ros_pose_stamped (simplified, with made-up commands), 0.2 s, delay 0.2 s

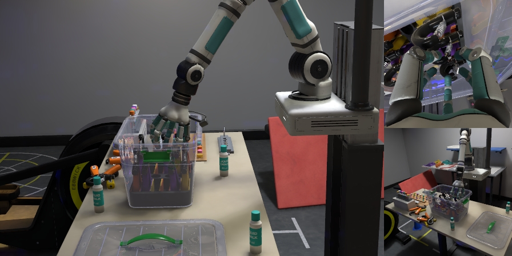R 558 151 188, 36 5 -93, 89 28 35, 52, tips 0 -34 147, 32 -11 147, 20 27 146, -20 27 147, -33 -11 147. Base. Camera 449 1919 718, 1 -97 -26, -100 0 -3
pose: {position: {x: 0.5581, y: 0.1508, z: 0.1882}, orientation: {x: 0.587, y: 0.789, z: 0.126, w: 0.131}}
gripper: {position: 0.0517}
thumb: {thumb_x: 0.0000, thumb_y: -0.0339, thumb_z: 0.1465}
index: {index_x: 0.0323, index_y: -0.0105, index_z: 0.1468}
middle: {middle_x: 0.0198, middle_y: 0.0273, middle_z: 0.1464}
ring: {ring_x: -0.0199, ring_y: 0.0275, ring_z: 0.1466}
little: {little_x: -0.0325, little_y: -0.0106, little_z: 0.1468}
base: {forward: 0.0000, left: 0.0000, turn_left: 0.000}

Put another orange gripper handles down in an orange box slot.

pose: {position: {x: 0.5636, y: 0.1284, z: 0.2201}, orientation: {x: 0.664, y: 0.728, z: 0.130, w: 0.110}}
gripper: {position: 0.0524}
thumb: {thumb_x: 0.0000, thumb_y: -0.0342, thumb_z: 0.1466}
index: {index_x: 0.0318, index_y: -0.0103, index_z: 0.1469}
middle: {middle_x: 0.0192, middle_y: 0.0274, middle_z: 0.1468}
ring: {ring_x: -0.0200, ring_y: 0.0277, ring_z: 0.1468}
little: {little_x: -0.0328, little_y: -0.0110, little_z: 0.1467}
base: {forward: 0.0000, left: -0.0001, turn_left: 0.000}
